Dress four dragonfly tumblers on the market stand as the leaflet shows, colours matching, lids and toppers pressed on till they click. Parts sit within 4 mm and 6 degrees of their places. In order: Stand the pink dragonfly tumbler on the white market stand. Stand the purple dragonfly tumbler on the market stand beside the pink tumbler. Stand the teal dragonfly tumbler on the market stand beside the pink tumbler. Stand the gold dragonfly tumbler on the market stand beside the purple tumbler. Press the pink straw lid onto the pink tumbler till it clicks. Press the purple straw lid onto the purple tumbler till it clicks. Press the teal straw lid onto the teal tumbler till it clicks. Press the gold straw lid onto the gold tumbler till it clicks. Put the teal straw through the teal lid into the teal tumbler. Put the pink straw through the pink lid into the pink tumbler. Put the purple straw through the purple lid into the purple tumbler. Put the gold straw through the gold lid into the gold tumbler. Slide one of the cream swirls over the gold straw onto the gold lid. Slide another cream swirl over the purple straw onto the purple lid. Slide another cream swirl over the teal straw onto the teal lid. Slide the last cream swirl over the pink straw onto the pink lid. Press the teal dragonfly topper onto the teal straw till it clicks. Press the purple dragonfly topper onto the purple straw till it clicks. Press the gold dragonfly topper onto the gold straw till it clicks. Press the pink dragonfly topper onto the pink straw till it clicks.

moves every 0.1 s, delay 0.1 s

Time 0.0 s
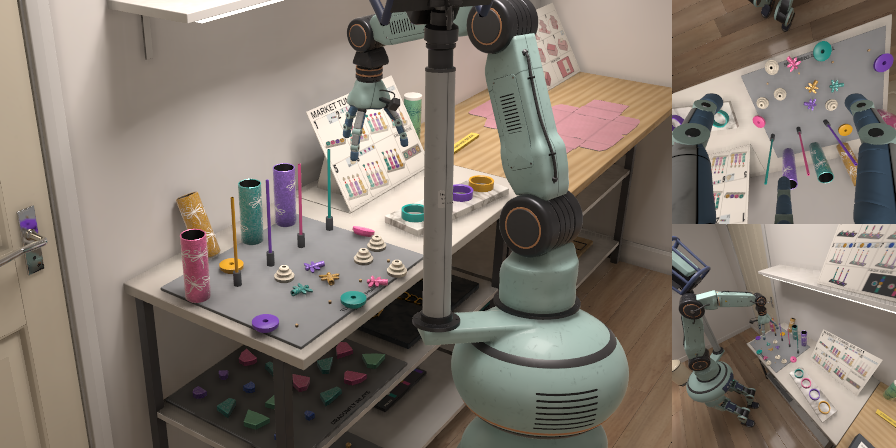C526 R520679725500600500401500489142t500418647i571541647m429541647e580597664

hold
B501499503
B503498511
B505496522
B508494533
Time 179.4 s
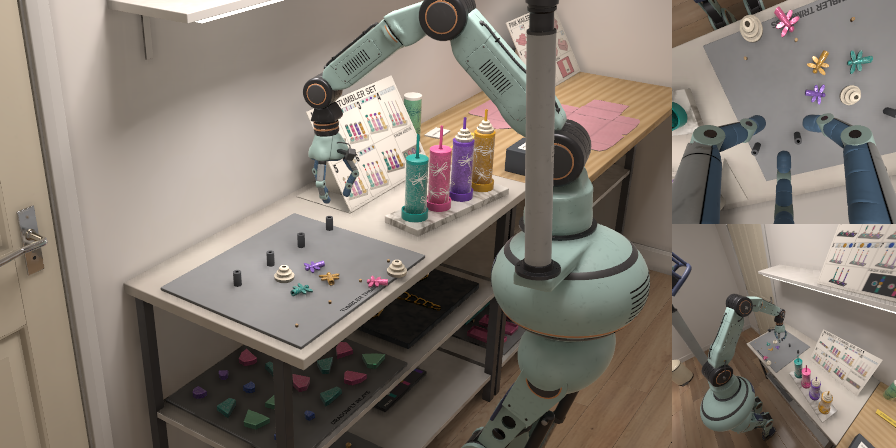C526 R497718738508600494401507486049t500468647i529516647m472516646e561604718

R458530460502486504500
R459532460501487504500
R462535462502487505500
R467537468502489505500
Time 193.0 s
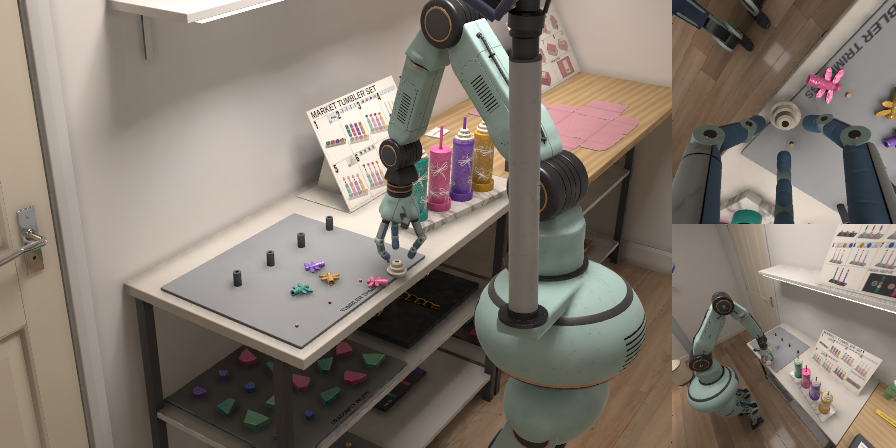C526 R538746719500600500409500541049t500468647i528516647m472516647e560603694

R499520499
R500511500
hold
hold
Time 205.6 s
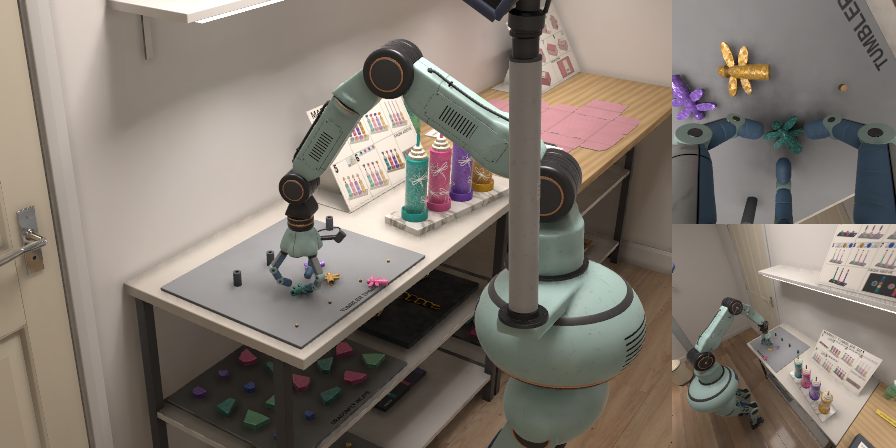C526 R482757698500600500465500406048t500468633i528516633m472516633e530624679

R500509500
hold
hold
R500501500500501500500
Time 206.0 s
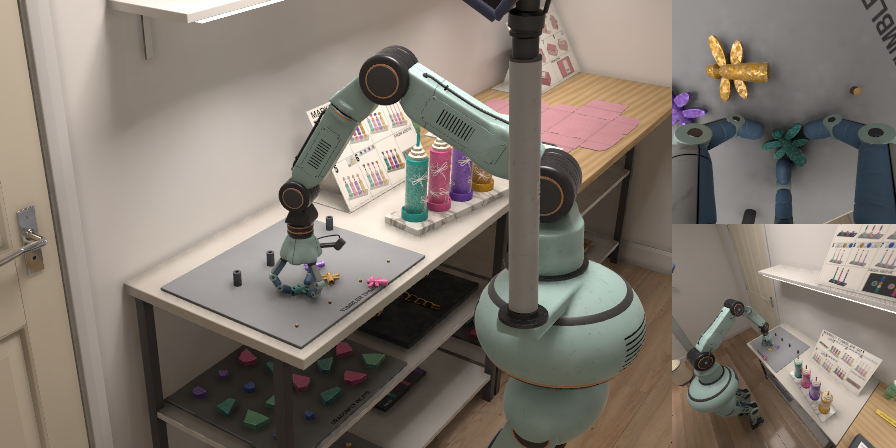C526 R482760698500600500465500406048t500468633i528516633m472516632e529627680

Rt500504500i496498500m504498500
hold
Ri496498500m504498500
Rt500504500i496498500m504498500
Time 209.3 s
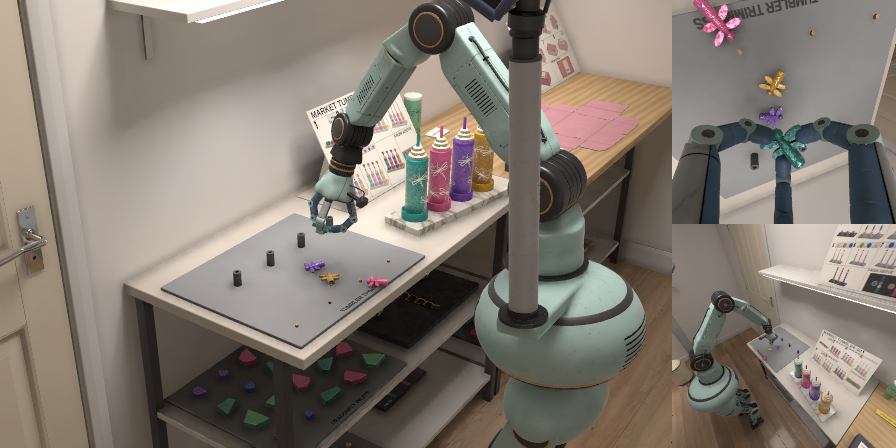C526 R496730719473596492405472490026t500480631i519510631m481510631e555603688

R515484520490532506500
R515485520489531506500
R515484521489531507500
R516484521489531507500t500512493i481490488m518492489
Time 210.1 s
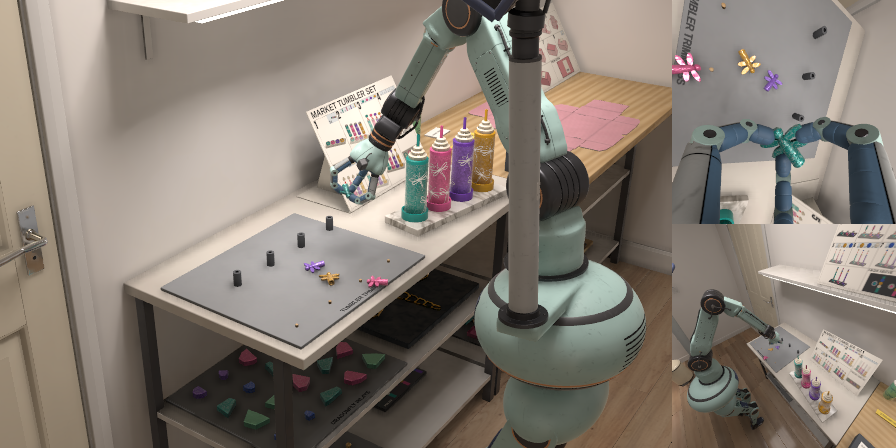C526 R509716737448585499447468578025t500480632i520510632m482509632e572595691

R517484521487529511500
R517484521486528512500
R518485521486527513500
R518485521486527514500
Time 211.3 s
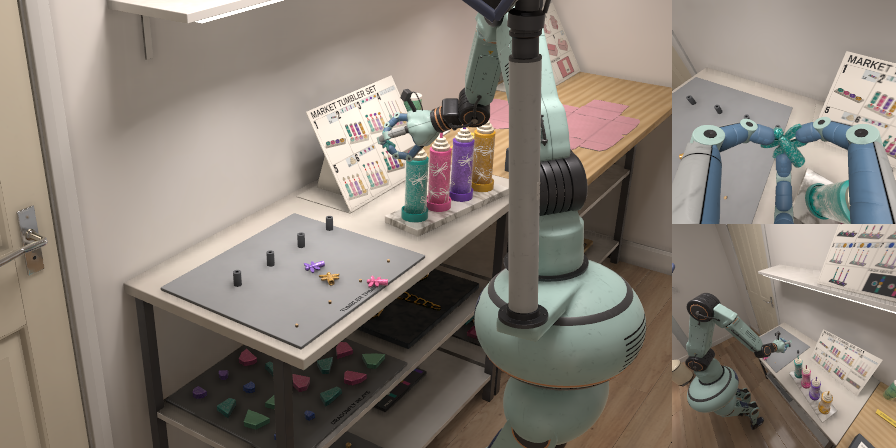C526 R532694767418546535554537576025t500481632i520511632m482510632e589593696

R524484525491519526500
R525485527492518527500
R525486527493517528500
R525490527495516529500
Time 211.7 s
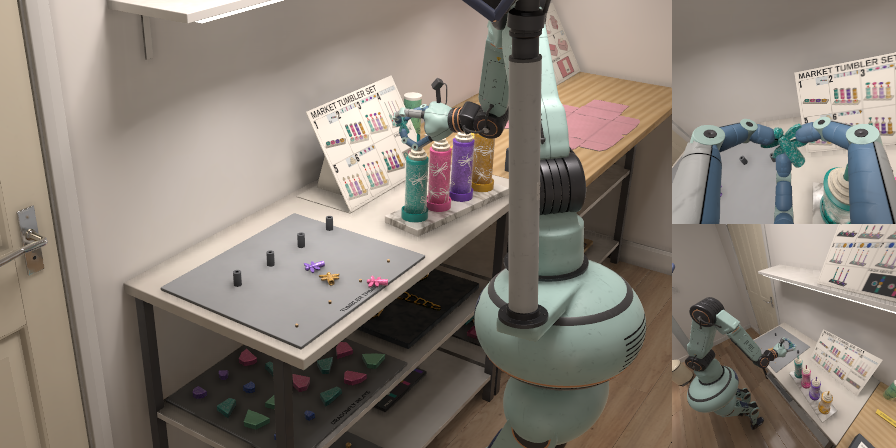C526 R543686779418521554551569552025t500481632i520511632m482510632e594596703

R524495525498514527500
R517504518500509519500
R509511510501505511500
R504510504500502505500t500510494i482491489m517494490
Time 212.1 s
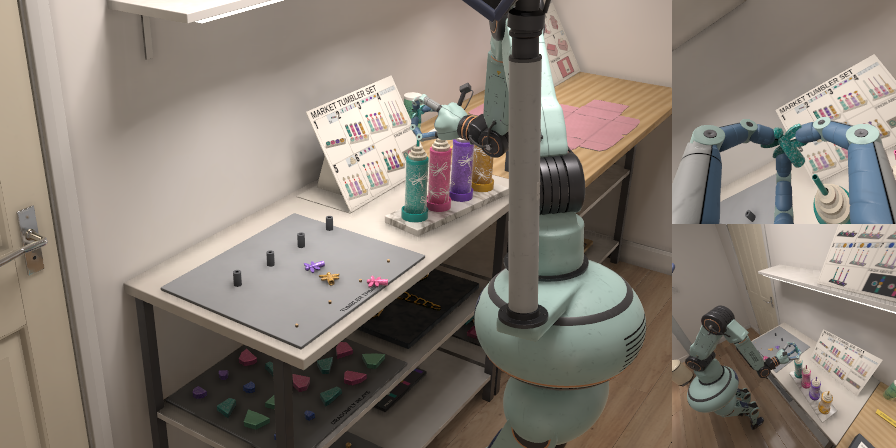C526 R553683789427495568531587540025t500481632i520511632m482510632e595605714

R501505501500501502500t500508495i485493491m514495492
Rt500508496
hold
hold
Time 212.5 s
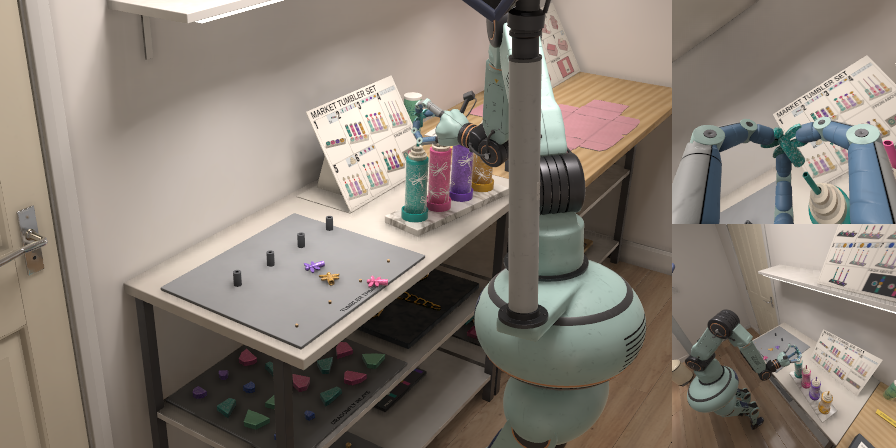C526 R554685790429491570527588539026t500481632i520511632m482510632e595609717

R499504500499499499500
R498508500498498499500
R498510500498498499500
R498510500498499499500
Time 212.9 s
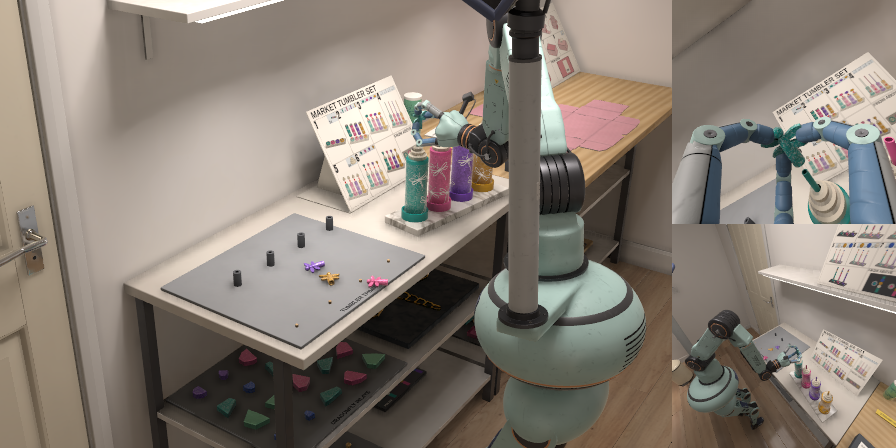C526 R554687790428493569528588538026t500480632i520511632m482510632e595610718

R499509499
R500508499
R500508500
R500507500
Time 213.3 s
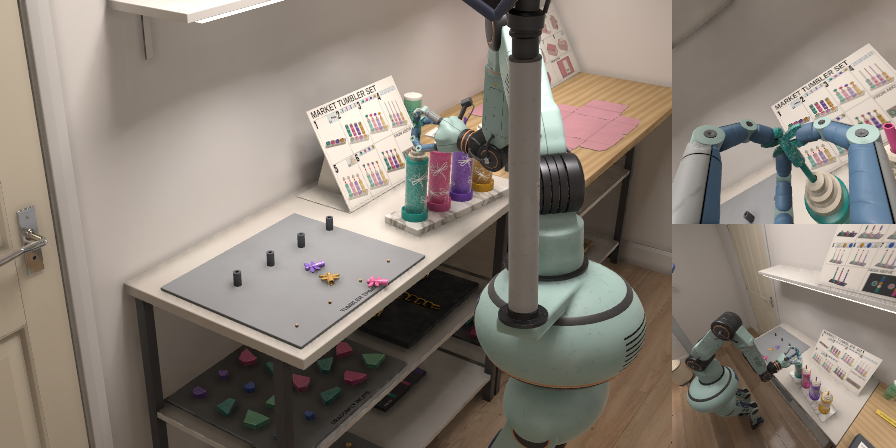C526 R553691790427494568528589537026t500480632i520511632m482510632e595612720

R500505500
hold
R500500500
hold
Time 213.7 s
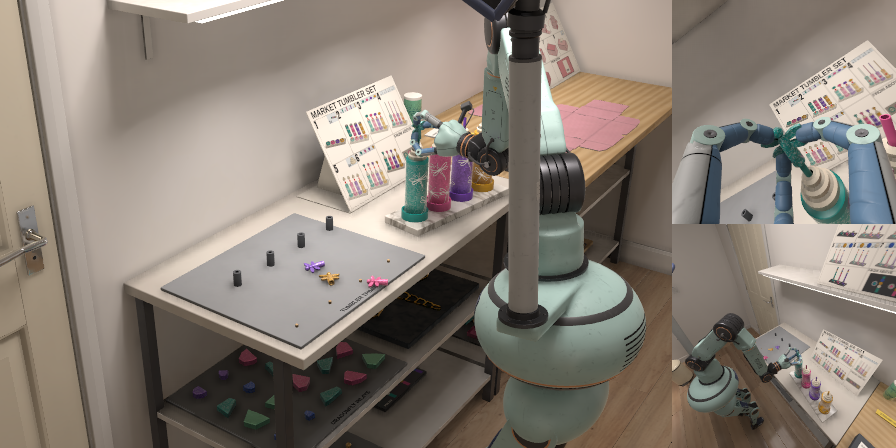C526 R553693790427494568528589537026t500480632i520511632m482510632e595614721

R500500500
R500502500
R500505500
R500508500499500501500
R500511500498500502500t500510494i482492490m516495490
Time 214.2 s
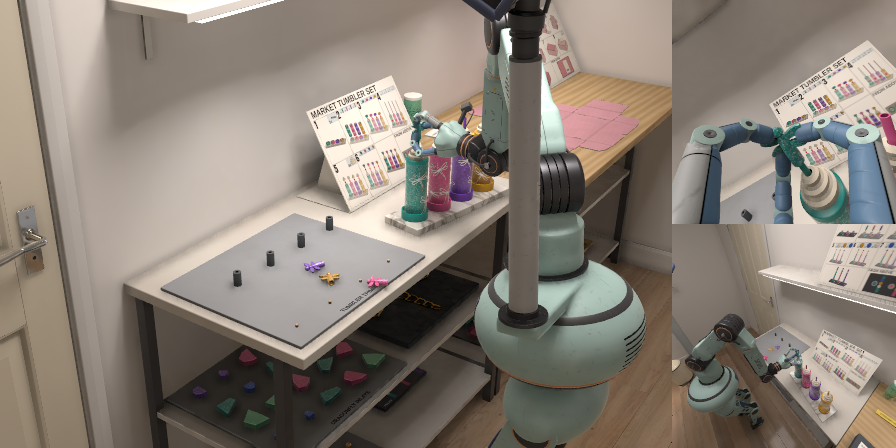C526 R553694790427494568528589537026t500480633i520510632m482509632e595614722

R500511500t500512492i480493488m517495489
Rt500514491i478492487m517492488
hold
hold
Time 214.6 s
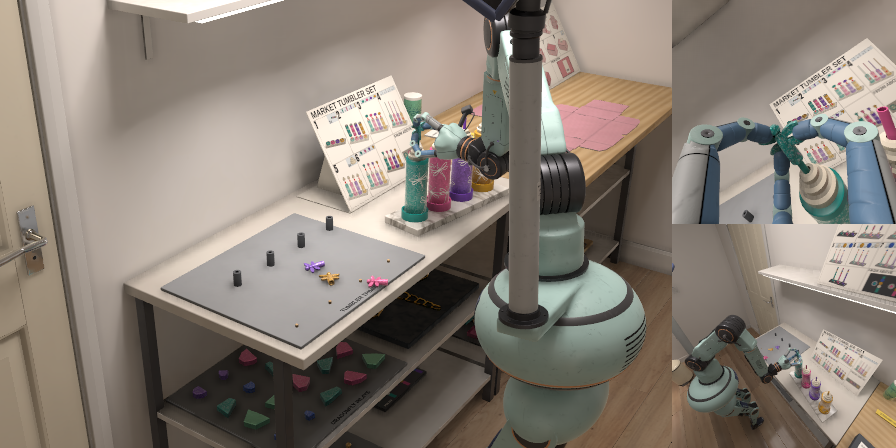C526 R553695790427493568526589537025t500478633i521506632m484506632e595616723

R500501500499500499500t500514492i480495489m514495490
R499495500500500498500t500512494i483497492m511497493
R499486500t500510495i486497493m509498494
R500479500t500507497i488496494m508497495
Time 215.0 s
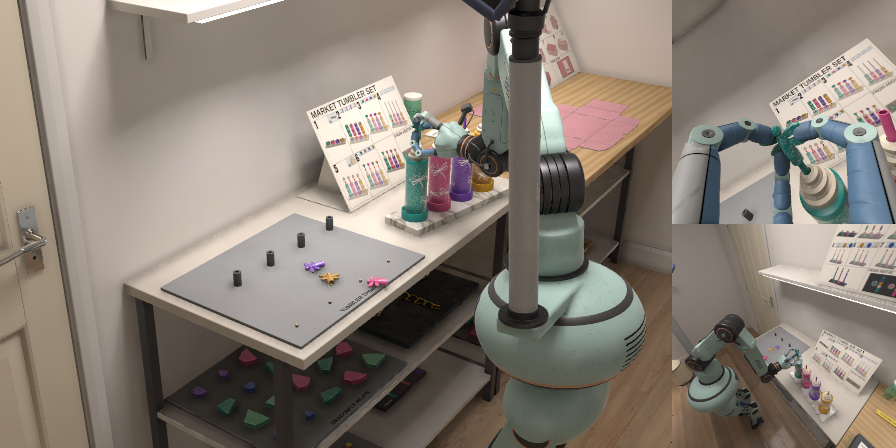C526 R553694790427494568527589536025t500479632i520509633m483508632e595614722

R500484499t500505497i490495494m508497495
Rt500505498i491495495m507498496
Ri491496495
Rt500504498i491496496m506498497
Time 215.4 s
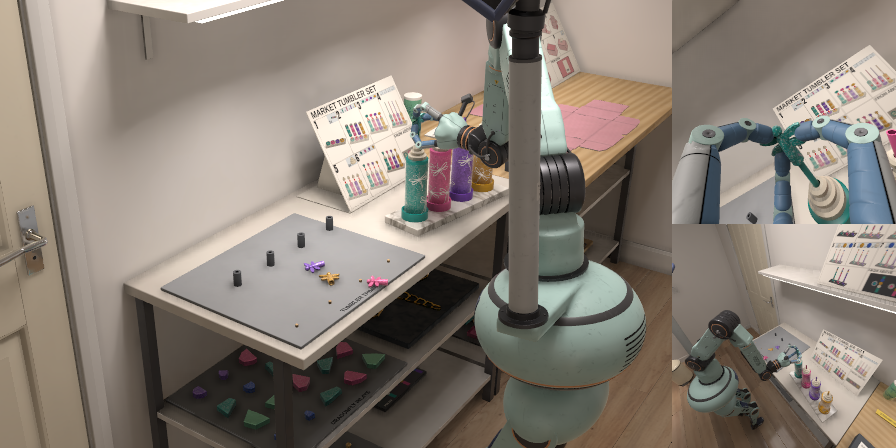C526 R553688790427494568528589537026t500479633i521509633m482508632e595610718

hold
Ri492496496m506499497
R501503500
R501507500500498501500
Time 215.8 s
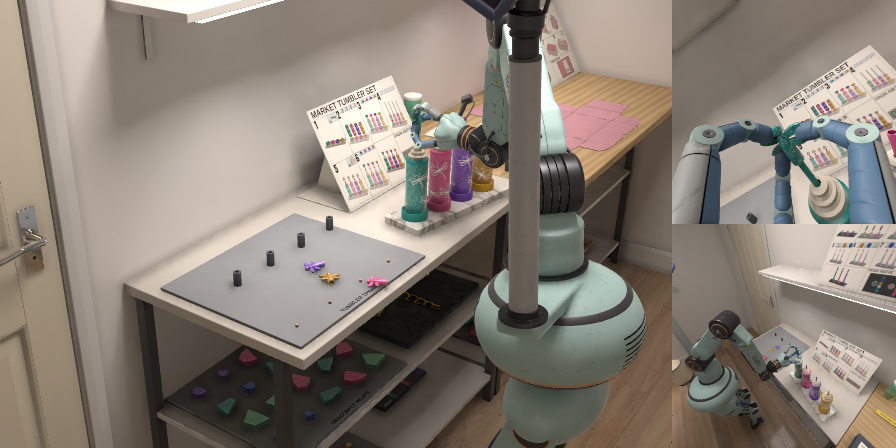C526 R553688790427494568527589537027t500479633i521509633m482509632e595610718

R501510500
R501511500
R500509500
R500508500
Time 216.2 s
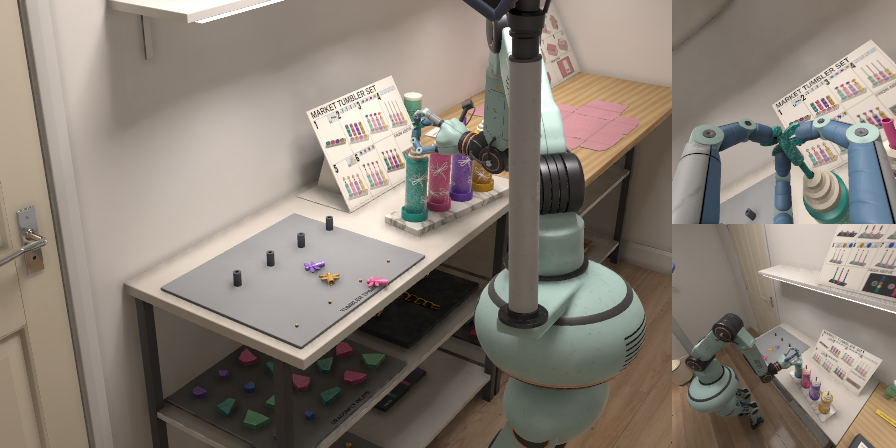C526 R553693790426494567526589537027t500479633i521509633m482509632e596613721

R500506500
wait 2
Rt500502499i495497497m503500498
Rt500501500i499499500m501500500
Rt500498500i501501500m499501500
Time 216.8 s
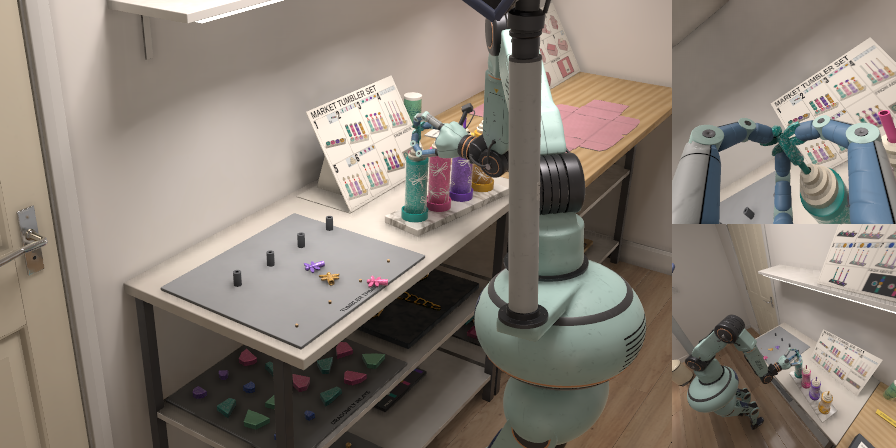C526 R553694790426493567526589537027t500479633i521509633m482509632e596615723

Rt500496500i503502500m497502500
Rt500492501i506504500m492505500
Rt500487503i511509504m486509504
Rt500491503i509508504m490507504
Ri503504501m495504502
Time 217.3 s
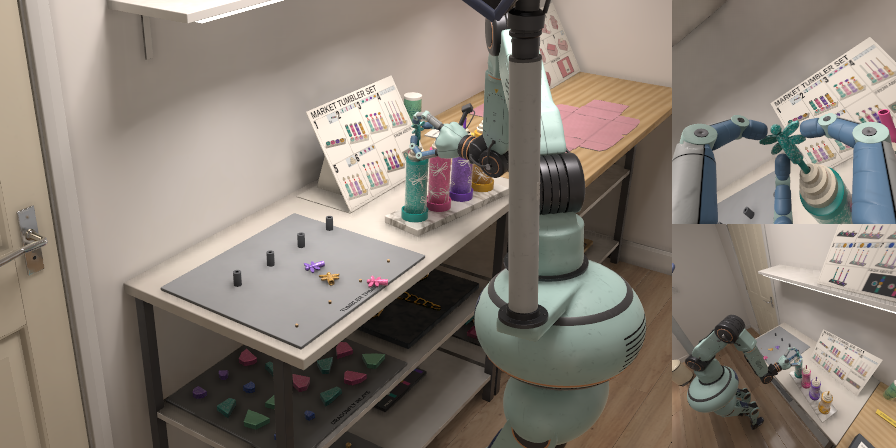C526 R553694790426494567526589537045t500469635i528514635m474513634e596615723

hold
Ri498499499
hold
Rt500500499i499500500
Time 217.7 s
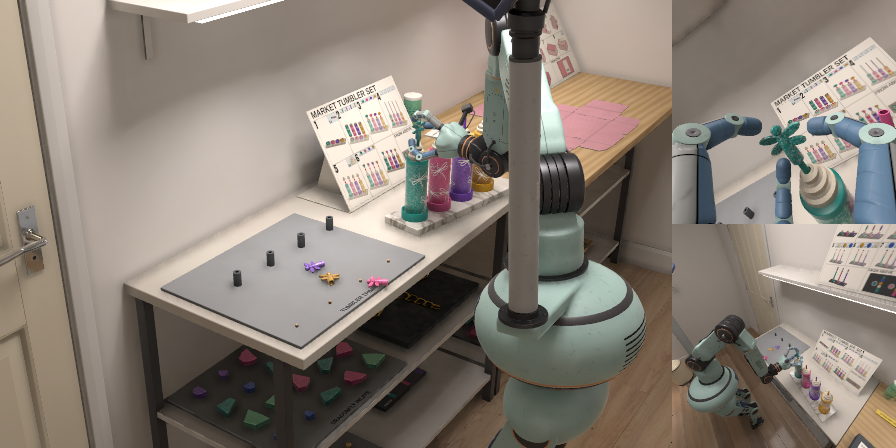C526 R553694790426494567526589537055t500465637i531518636m469517636e596615723

hold
R503501496500499500500
R510503487499498500500
R512506477493496499500t500503497i497498497m503499497
R502510468483492496500t500502500i497498499m504498499
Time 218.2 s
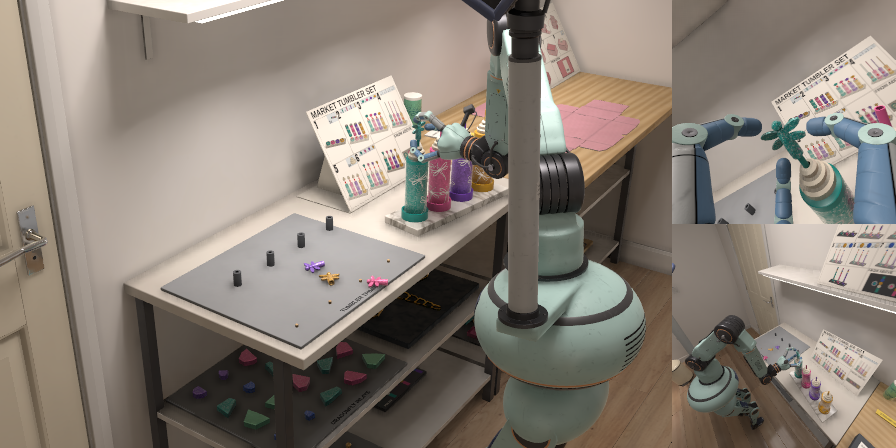C526 R555695788425494566526589537054t500465636i531518636m469517636e597615723

R487515465475487493500t500500501i498499497m502499497
R476518467472485489500t500501500i499500500m501500500
R469520469473485485500t500502499i497498498m503498498
R464521470475484482500t500502497i500500499m500500499
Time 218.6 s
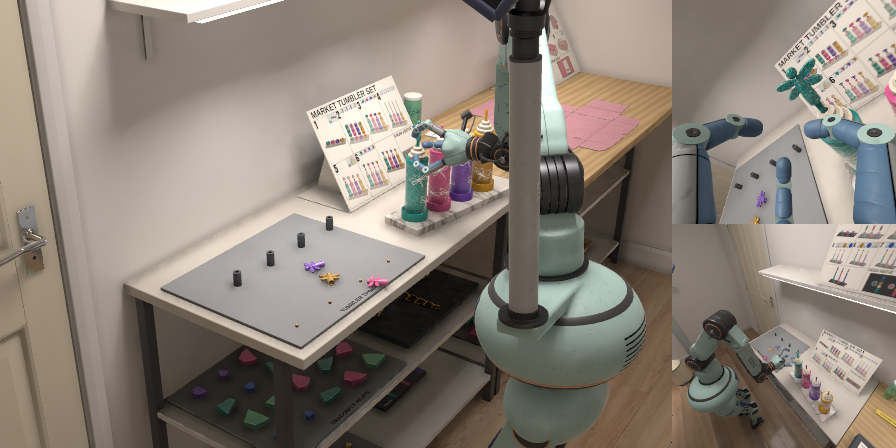C526 R551702773417521551531594511049t500467636i528516634m472516633e598606715

R460522470478483478500t500501499i498499498m502499498
R457523471483483475500t500499500i501501500m498501500
R456524471489482474500t500499500
R455525471495479474500t500500499
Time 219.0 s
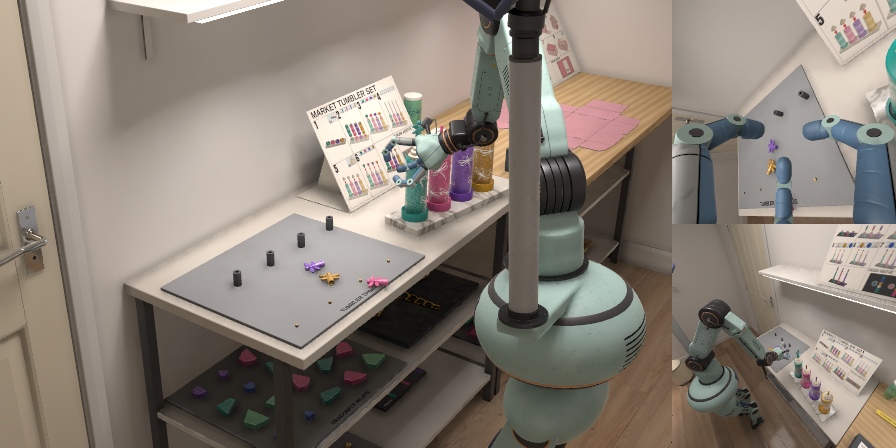C526 R534713759421558519558581493046t500468634i526515632m474515632e588600706

R455525471499477474500
R456525471503476476500
R458525471506474478500
R460525472507473480500
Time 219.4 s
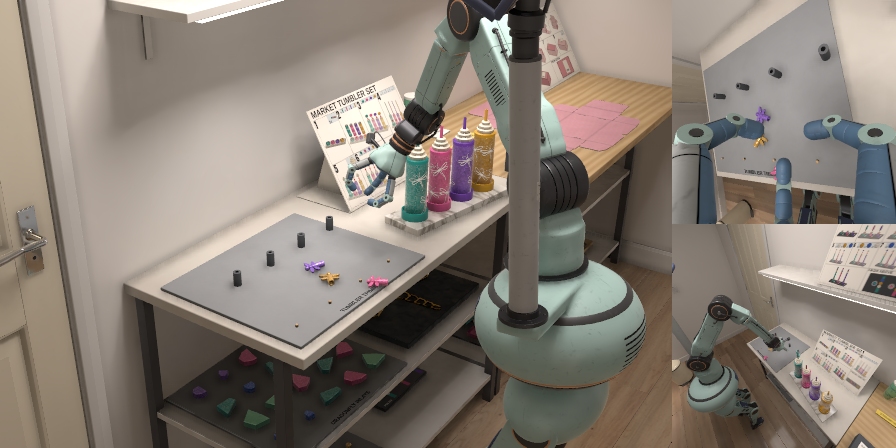C526 R516724746446584495583554516048t500468633i527516633m472516632e572602702

R461526472508473481500
R461528472509473482500
R462530472510473483500
R465534472510474483500
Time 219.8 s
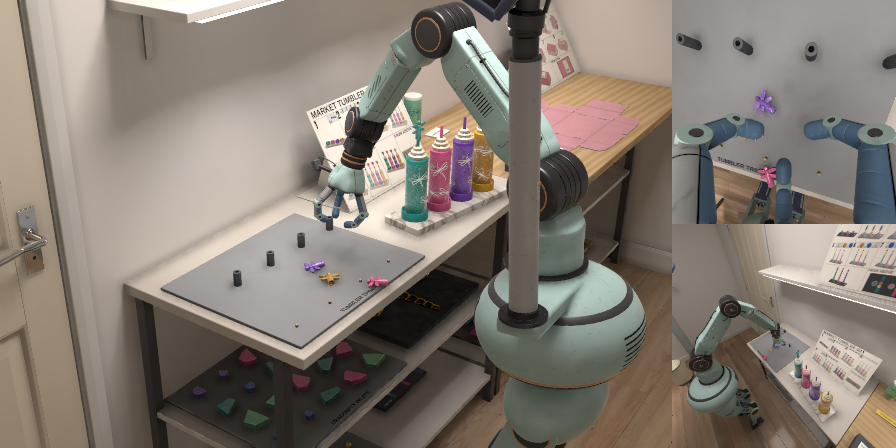C526 R501734735472596490582529549048t500468633i527516633m472516632e554610698

R471535476509479485500
R482531485506488490500
R493522493503495495500
R499510498
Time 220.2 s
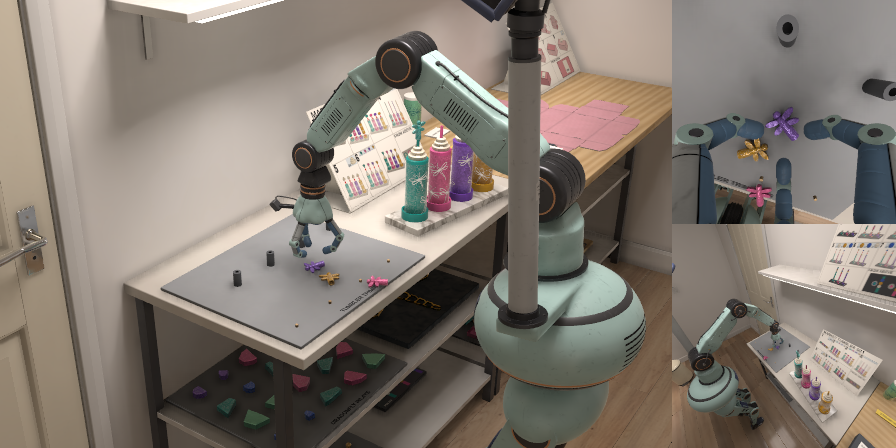C526 R487750724499600499563502578048t500468633i527516633m472516632e537624693

R500502500
hold
hold
R501509500500499500500
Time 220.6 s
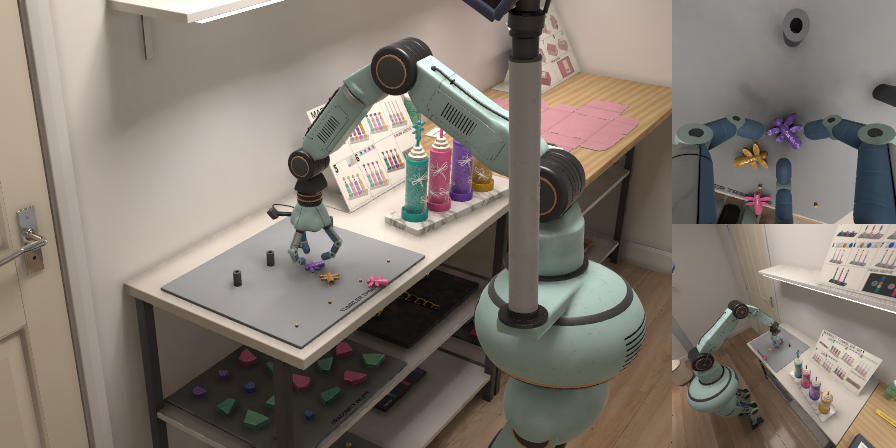C526 R487753724500600500562500578048t500468633i527516633m472516632e536626692

R502517500
R501520500
R500516500
R500509500
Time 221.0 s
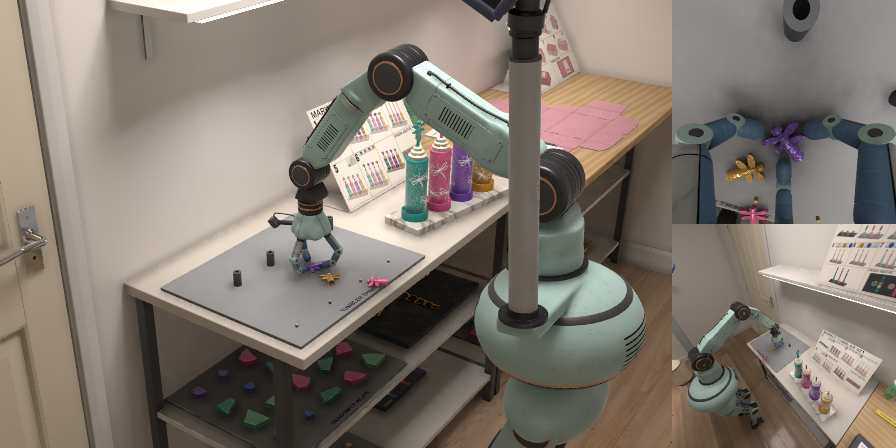C526 R487759724500600500561500579048t500468633i527516633m472516632e534629694

R500502500
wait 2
R501503499i501500501m501500501
R501504499i502500501
R500504500500500500500
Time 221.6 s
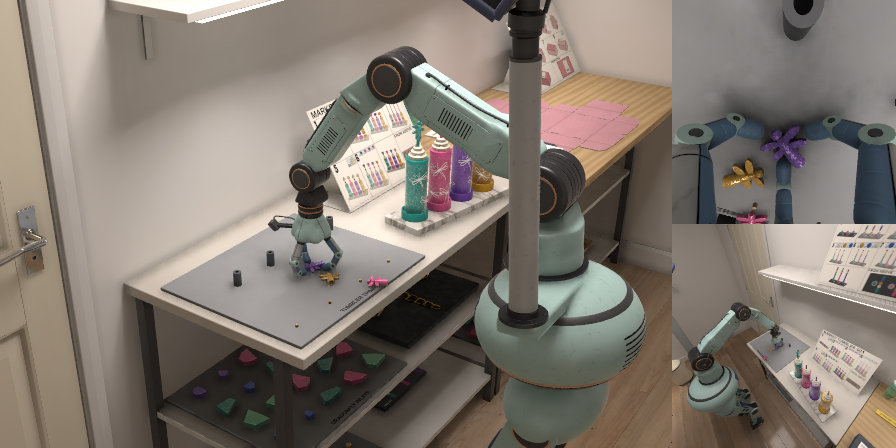C526 R487760724500600500561500579048t500468633i527516632m472516632e534631694

R500504500t500499501
Rm500501501
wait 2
R500502500
R500501500t500504501i497498501m504498501
Ri496498501
Rt500504500m504498500
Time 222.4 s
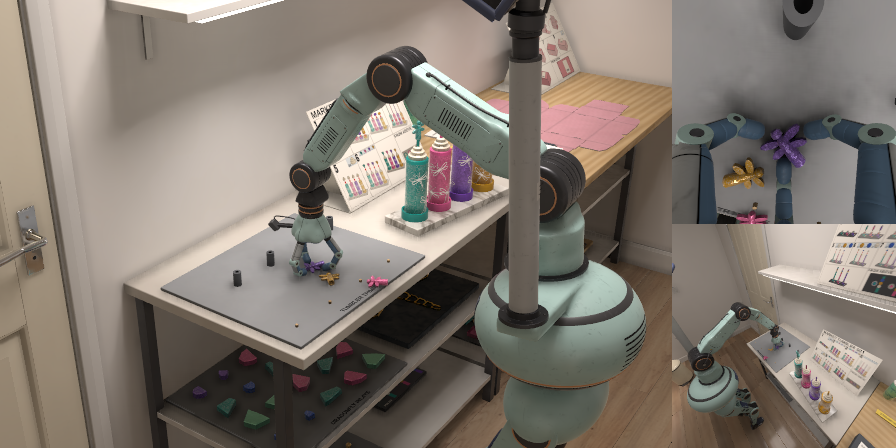C526 R487760724500600500562500579045t500470633i527515633m474515633e534630694

Rt500506500i495497500m505497500
Rt500506500
Ri495497500m504498500
Rt500503500i498499500m505497500
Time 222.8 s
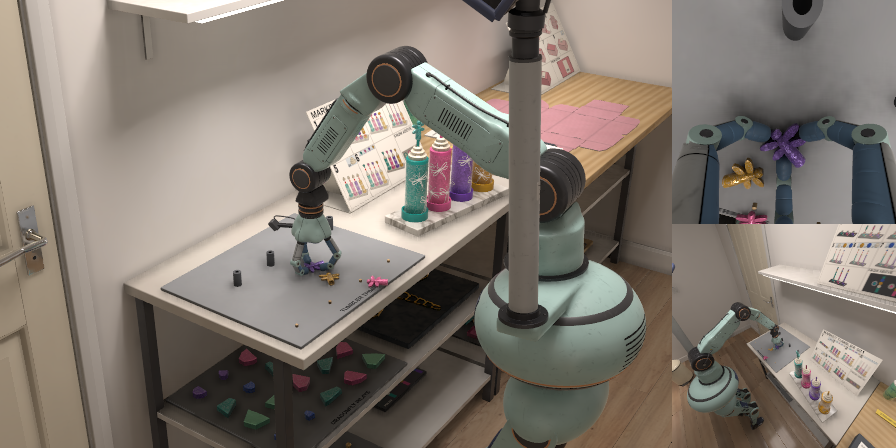C526 R487760724500600500562500579034t500476633i523513633m478513633e534630694

Rt500498500i499500500m501500500
Rt500503497i493496496m507496496
Rt500508494i486492491m513492491
Rt500512493i482490488m518490488
Ri484492490m516492490
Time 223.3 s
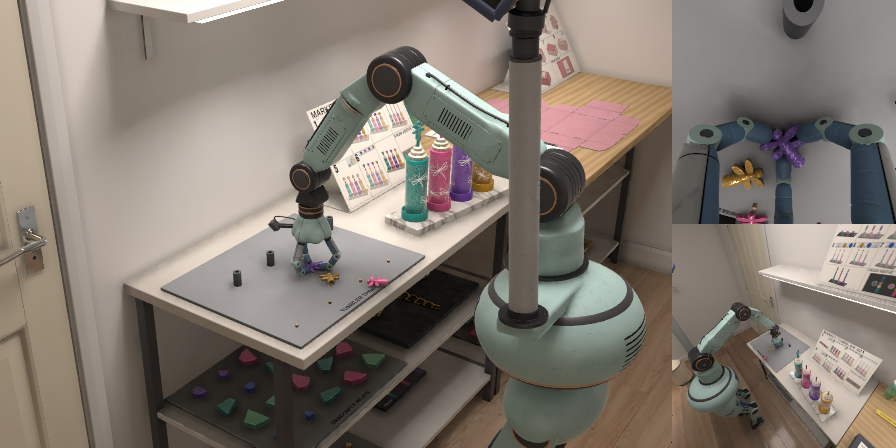C526 R487761724500600500562500579029t500478631i521511631m480510631e534631694

Rt500511494i483492490m517493490
Rt500507496i488494494m512496494
Rt500507497i488494495m511496495
R500498500
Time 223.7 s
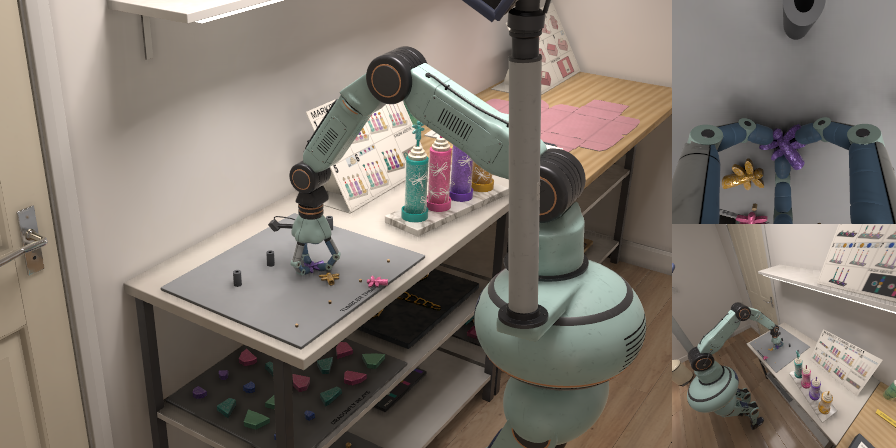C526 R487761724500600500562500579027t500479631i520510631m481509631e534631694

R500492500m512496494
R500484500
R503478501500501501500
R507475505499502502500
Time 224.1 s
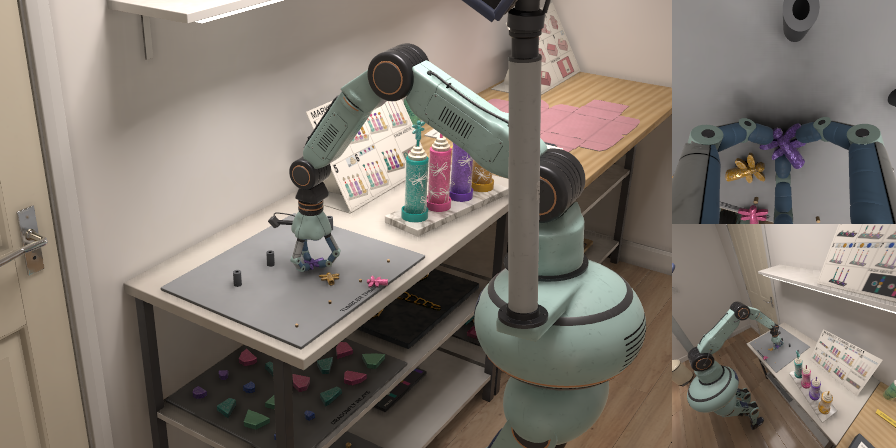C526 R487757724500600500562500579027t500479632i520511632m481510631e535628693

R518469514497507505500
R529463523495513508500i487494492
R539461529495517511500
R544463532495519512500t500507496i486493492m513495493
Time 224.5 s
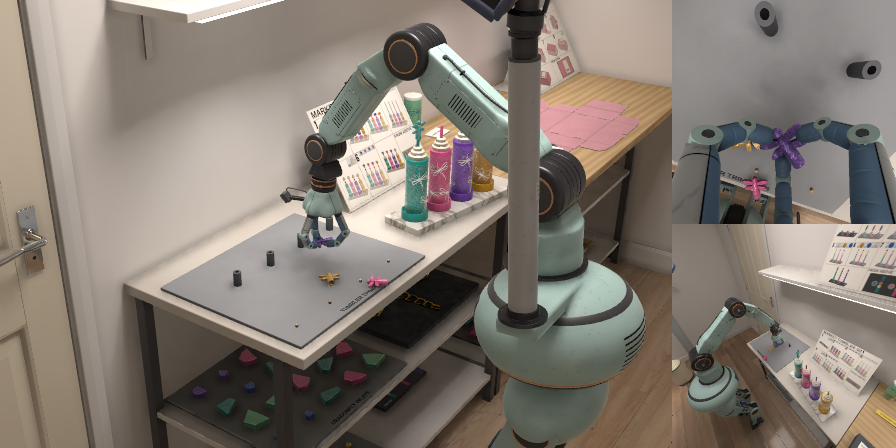C526 R494744729492600497569508572027t500479632i520511632m481510631e545617695

R546464534495522513500i487494492m512496493
R547467534495523514500
R548468534495523515500
R548469534496523515500
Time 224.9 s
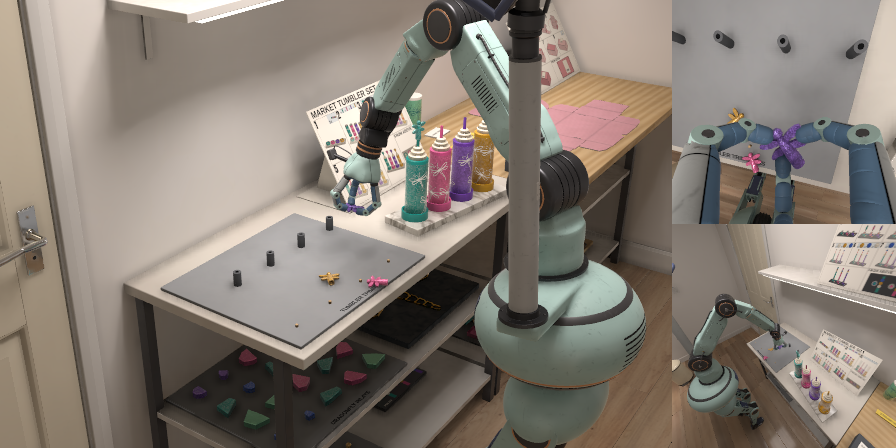C526 R511730742474596495583525550027t500479632i520511632m481510631e565603699

R549470535497523516500
R548471534499522517500i487493492m513496493
R549471535501520518500m512497494
R548472535502519518500m513496493
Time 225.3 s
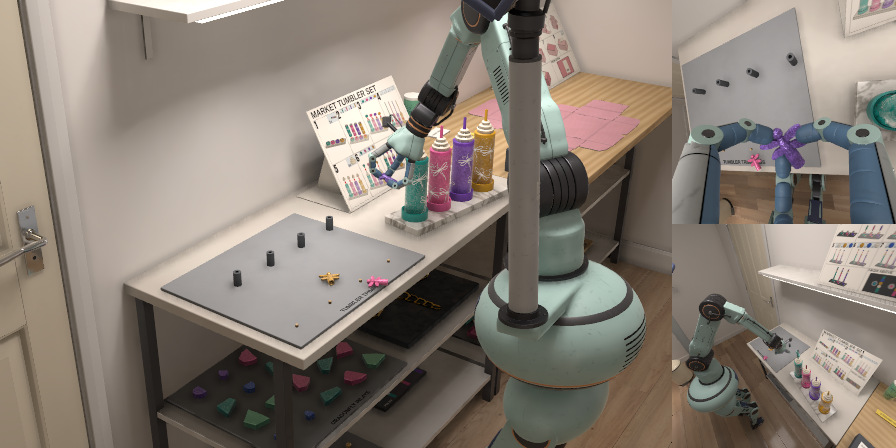C526 R531716757451587503586548518027t500479632i520511632m481510631e583596699

R546472536505517519500t500508495i485492491m515495492
R545473538508515519500t500510494i483492489m516494490
R544474541511513519500m517493490
R542474543513512519500t500512494i481491488m518493490
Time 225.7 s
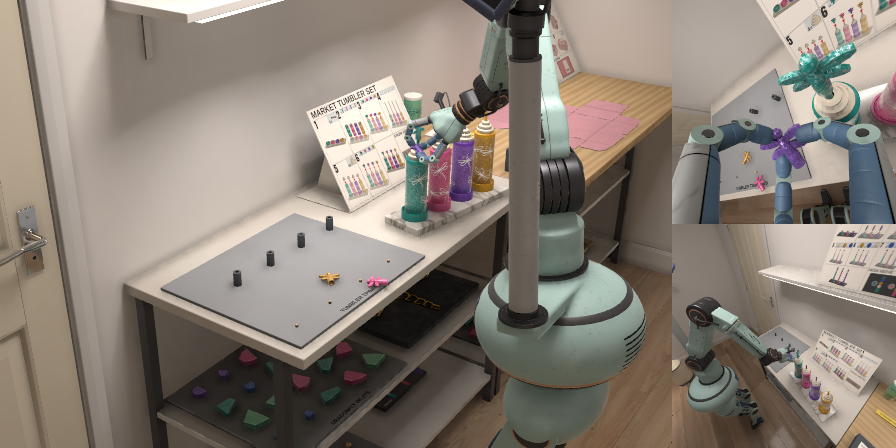C526 R551703773432569523571570500027t500479631i520510632m482510631e596595701

R539475546516512518500
R535476547518511517500m518493489
R533478550521511517500i481490488m519492489
R532480552522512516500
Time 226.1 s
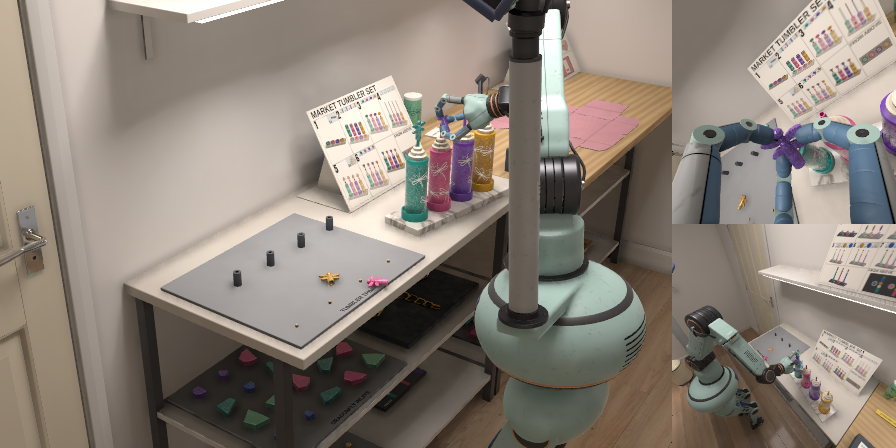C526 R571689795422538550548588507026t500480632i520511631m482510632e607600708

R530486553524512515500
R526493550524512513500
R517505535517509509500
R508514518509505505500
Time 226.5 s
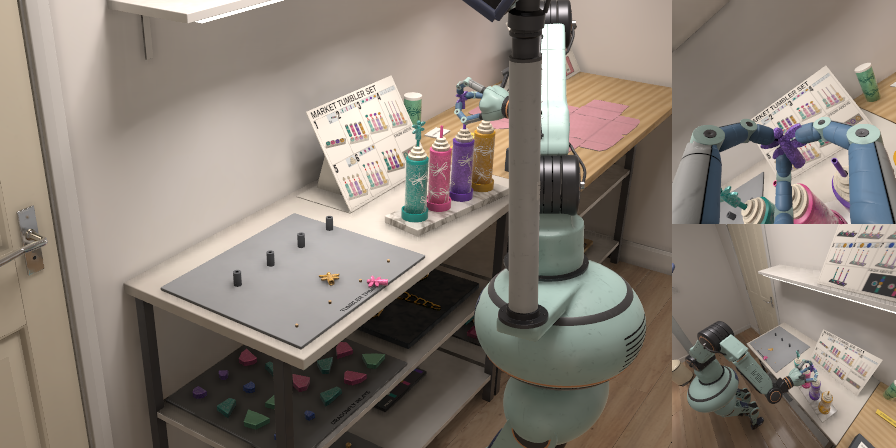C526 R585682818428501570531590531026t500480632i520510631m482510632e614614721

R501512507504502502500
Rt500508495i484493492m514495492
Ri485494493
R499501500500501500500
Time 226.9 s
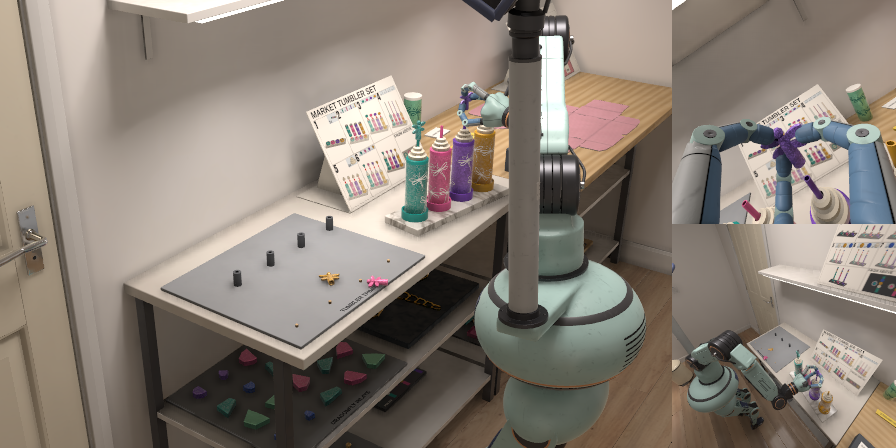C526 R587685823432491573529588538026t500480632i520511632m482510632e615621727

Ri484493491
R499501500500500500500
hold
hold
R500504498499500500500
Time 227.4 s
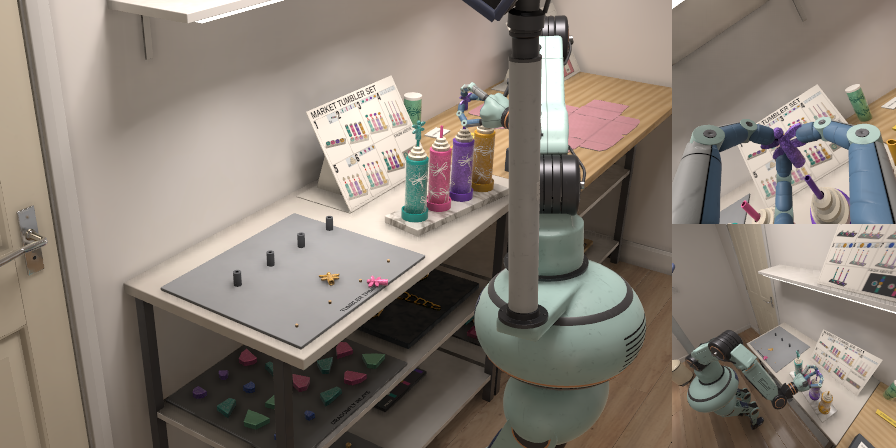C526 R587685823432491573529588538026t500480632i520511632m482510632e615621727

R501508497
R501510498499501501500
R501510499
R500509499499500500500
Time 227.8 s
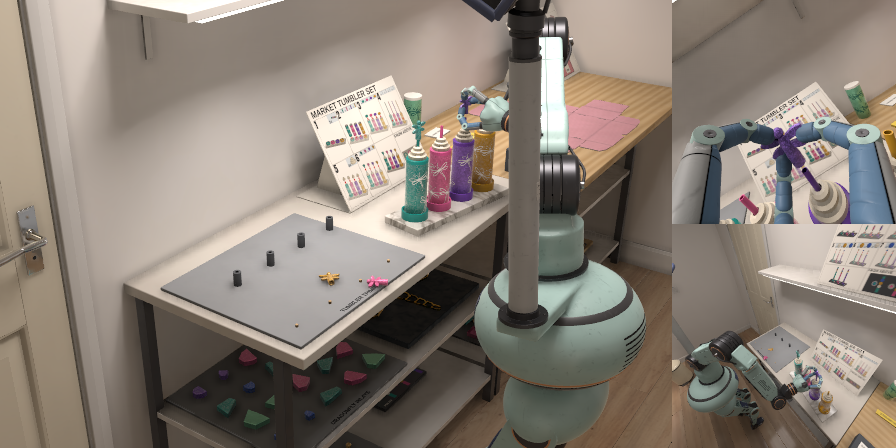C526 R587688822433492574529588537026t500480632i520511632m482510632e615623728

R500508500
R500508500
R500507500
R500504500
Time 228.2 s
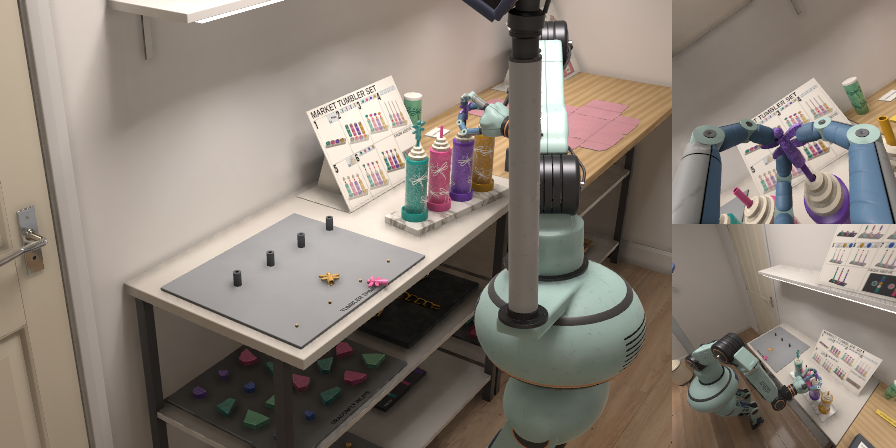C526 R587692822433492574529589536026t500480632i520511632m482510632e615625729

hold
R500500500t500508496m515496492
hold
hold
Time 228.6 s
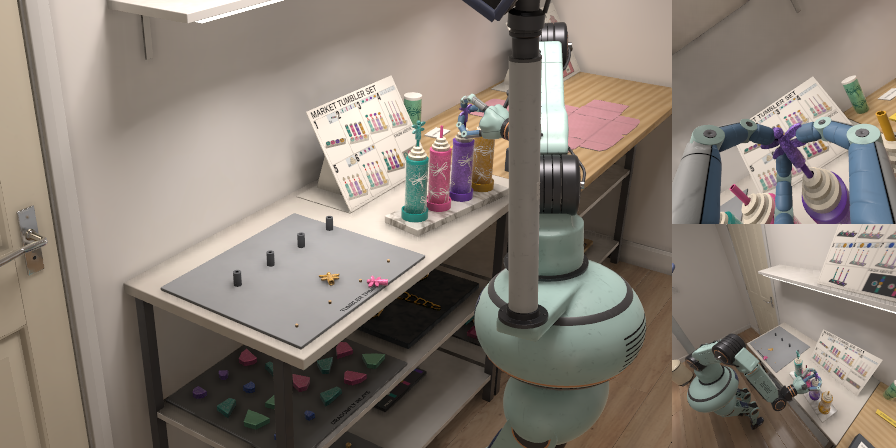C526 R587693822433492574529589536026t500480632i520511632m482510632e615626729

R500502500
R500505500
R501509500499500501500
R501511500498500502500t500509495i481493489m516495491
